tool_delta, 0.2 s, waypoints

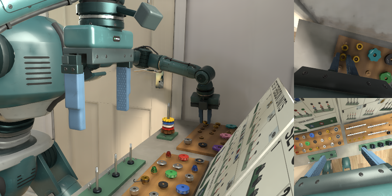R -65 91 370, 0 100 0, -41 0 -91, 110. L 253 286 1026, 13 95 30, 91 1 -41, 21. Base. Camera 326, 0 19 98, 100 -2 0

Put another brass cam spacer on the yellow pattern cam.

R500500500 L486482460500500500488 B500500500
